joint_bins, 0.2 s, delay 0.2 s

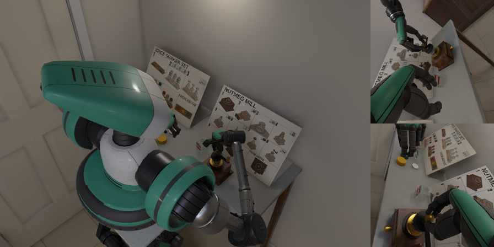R joints 29 28 -44 109 48 -70 -9, 421 -2 1032, 1 3 -100, 51 86 4, 11, tips 15 32 124, 24 57 125, 6 58 125, -10 43 56, -22 42 51. L joints 0 89 -30 130 81 -24 -41, 353 224 1030, 31 2 -95, -33 94 -9, 34, tips 15 -23 125, 24 -71 126, 7 -72 126, -10 -40 66, -22 -39 60. Torso joints 436. Base. Camera -302 -527 2051, 51 51 -70, 70 -71 -1

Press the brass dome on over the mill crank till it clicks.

128 128 128 128 128 128 128 0 128 128 128 128 128 128 128 128 128 128 128 128 128 128 128 128 127 128 128 128 127 128 90 128 128 128 128 128 128 128 128 128 128 128 128 128 128 128 128 128 128 128
